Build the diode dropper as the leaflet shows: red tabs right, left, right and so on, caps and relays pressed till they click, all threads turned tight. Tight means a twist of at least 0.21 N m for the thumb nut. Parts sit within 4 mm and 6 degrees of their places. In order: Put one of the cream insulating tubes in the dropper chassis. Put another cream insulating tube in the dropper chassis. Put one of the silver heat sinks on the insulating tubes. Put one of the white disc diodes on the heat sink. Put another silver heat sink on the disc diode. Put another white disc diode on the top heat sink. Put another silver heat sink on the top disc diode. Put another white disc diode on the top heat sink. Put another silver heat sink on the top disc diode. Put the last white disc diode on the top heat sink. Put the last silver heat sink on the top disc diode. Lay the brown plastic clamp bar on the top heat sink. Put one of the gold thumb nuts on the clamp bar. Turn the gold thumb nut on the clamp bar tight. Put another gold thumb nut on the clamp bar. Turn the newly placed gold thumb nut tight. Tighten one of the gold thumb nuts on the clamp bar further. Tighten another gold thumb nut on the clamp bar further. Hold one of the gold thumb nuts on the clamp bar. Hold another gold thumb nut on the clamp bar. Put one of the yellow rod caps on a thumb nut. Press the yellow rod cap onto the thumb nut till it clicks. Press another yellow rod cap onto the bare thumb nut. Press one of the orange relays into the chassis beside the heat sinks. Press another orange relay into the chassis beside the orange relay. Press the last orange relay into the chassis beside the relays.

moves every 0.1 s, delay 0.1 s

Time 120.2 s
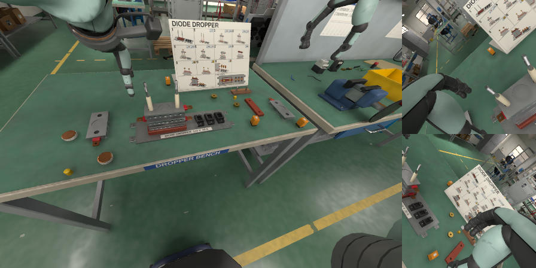C549 R564520328500600500452500588053t513506604i520572605m505572606e618521268 L458547322501600501539501408073t513503604i520418606m506418606e409499250

L469529471498494500500
L472536474498495500500
L475540476499496501500
L479541479499496501500
L481539481499497500500
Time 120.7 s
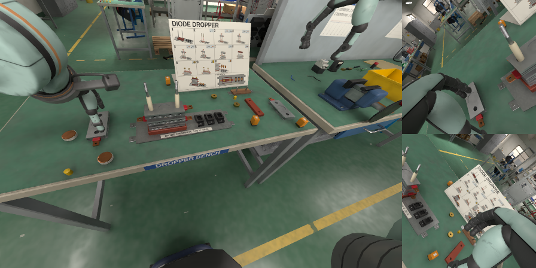C549 R564520328500600500452500588053t513506604i520572605m505572606e619521268 L441564308500600501548500413073t513503604i520418606m506418606e395503240

R500498498 L485534485499498500500
L489529489500498500500
L494522493
L498516496
L499508498
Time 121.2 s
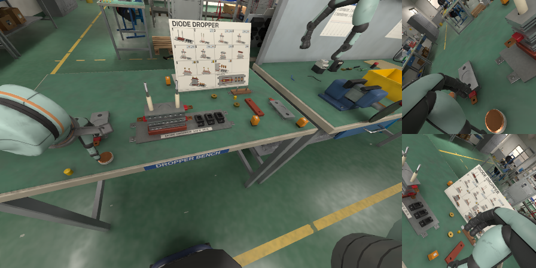C549 R564520328500600500452500588053t513506604i520572605m505572606e619521268 L434582301500600500552500415073t513503604i520418606m506418606e389511240

hold
L500499499
hold
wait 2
L500504499t500495500i500504500m500504500
L500510499
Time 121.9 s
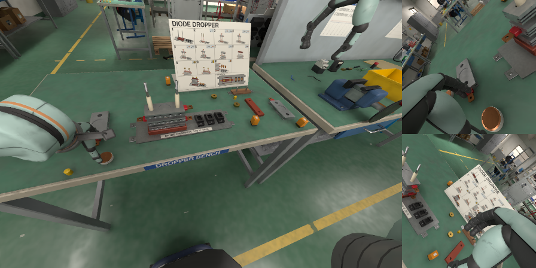C549 R564520328500600500452500588053t513506604i520572605m505572606e619521268 L434585301500600500552500415073t513503604i520418606m506418606e389512241

L499516499500499500500t500495500m500504500e503506509
L499521500t500496500i500503500m500504500
L500520500i500503500m500504500
L500515499t500499500i501500500m500500499
L499508498t500493500i500502500m500503499
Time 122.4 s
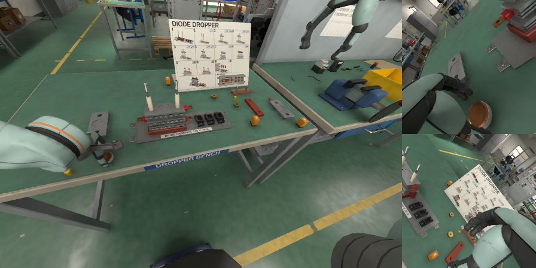C549 R564521328500600500452500588053t513506604i520572605m505572606e619521268 L434595301500600500553500415060t513496605i519424606m506424606e390516245

Lt500499500i500501500m500502500
Lt500495500m500503500
L500499499t500502500i500501500m500500501
Lt500502500
hold
Lt500498500i500501500m500503500
Lt500496500i500503500m500505500
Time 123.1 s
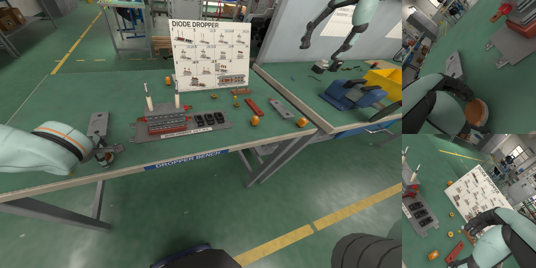C549 R564521328500600500452500588053t513506604i520572605m505572606e619521268 L434597301500600500553500415057t513495605i520426606m506425606e390518246

Li500503500
Lt500496500i500504500m500505500
Lt500496500i500503500m500505500
Lt500496500i500504500m500506500
Lt500496500i500504500m500506500
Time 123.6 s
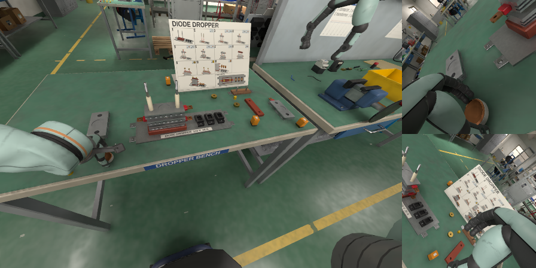C549 R564521328500600500452500588053t513506604i520572605m505572606e619521268 L434597301500600500553500415046t513490605i520430606m506432606e390518246

Lt500496500i500504500m500506500
Lt500496500i500505500m500506500
Lt500501500i500505500m500501500
Li500506500m500500499
Li500506500
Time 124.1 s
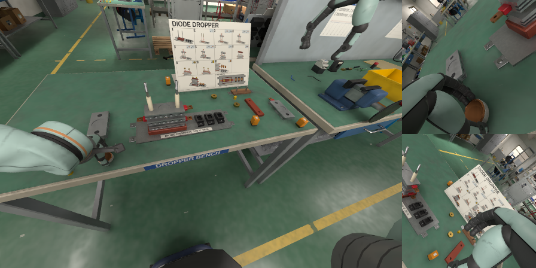C549 R564520328500600500452500588053t513506604i520572605m505572606e619521268 L434597301500600500553500415037t513487605i520436606m506438606e390518246

Li500506500
Lt500495499i500502499m500503499
Lt501488499i500503499m500506499
Lt501483497i499505498m500508498
Li499507498
Lt501484497i499508498m499508498
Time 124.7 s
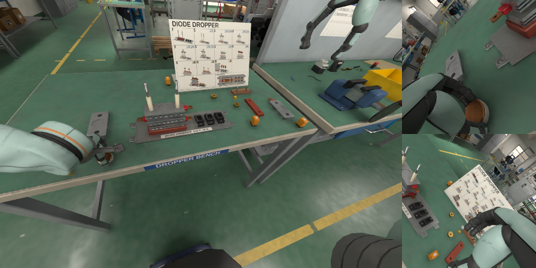C549 R564520328500600500452500588053t513506604i520572605m505572606e619521268 L434597301500600500553500415034t513486605i520440605m506439605e390518246

L499497499
L499491499
L500484499
L503475502500501500500
L507466506t501483497i499509499m500509498
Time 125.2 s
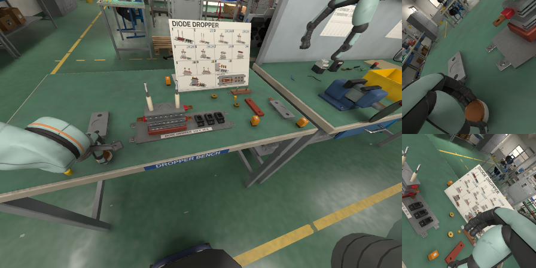C549 R564520328500600500452500588053t513506604i520572605m505572606e619521268 L434594301500600500553500415034t513486604i520440605m505440605e390516245

L513460511500502500500i499509498
L519456516500504500500m500509497
L522454520500505500500i499508498
L524455521500505500500
L524456522501504500500
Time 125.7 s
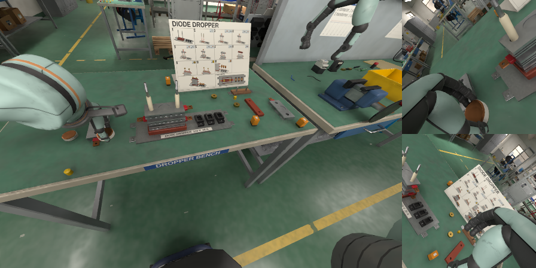C549 R564521328500600500452500588053t513506604i520572605m505572606e619521268 L442573309500600499548499412033t513486605i520441605m505440605e396506245

L524455522501504500500
L524455522501505500500
L524456522501505500500
L526459523501505500500
L528463526501506500500
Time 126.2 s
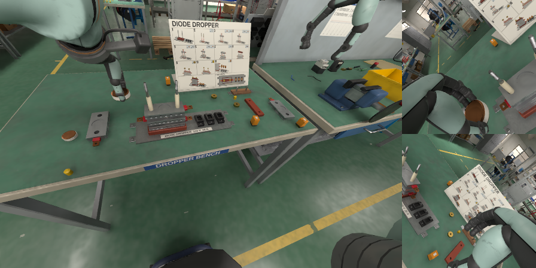C549 R564521328500600500452500588053t513506604i520572605m505572606e619521268 L456549322500600499540499408033t513486605i520441605m505440605e409499250

L532474530501506499500
L534489531501506499500
L526512524501505500500
L516532515501504500500
L506539506
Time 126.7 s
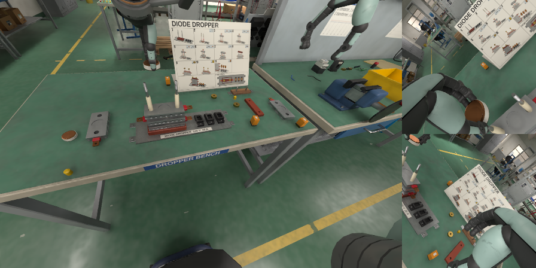C549 R564521328500600500452500588053t513506604i520572605m505572606e618521268 L473541337500600499530499405033t513486605i520441605m505440605e427501261

L500539500e495514507
L498533498
L499527498t500482496
L500520498
L500513498
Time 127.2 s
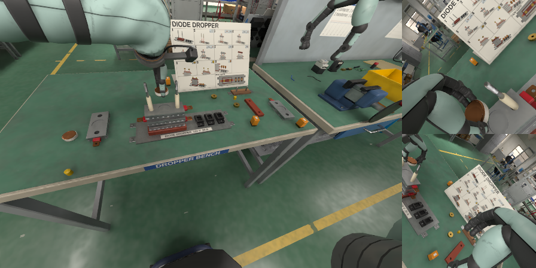C549 R564521328500600500452500588053t513506604i520572605m505572606e619521268 L475560339500600499528499404033t513486605i520441605m505440605e426509266

L499507498
hold
hold
hold
L500503499501500500500
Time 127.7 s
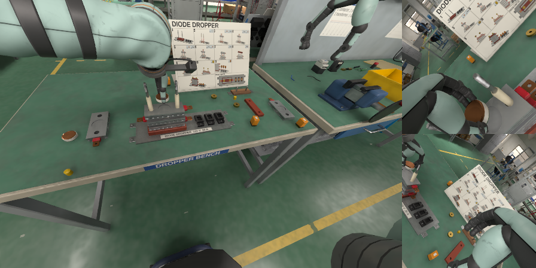C549 R564521328500600500452500588053t513506604i520572605m505572606e618521268 L475565339500600500528500404033t513486604i520441605m505440605e425510266

L500509499
L499513499502500500500
L499515499502500500500
L499513499
L500510498501500500500
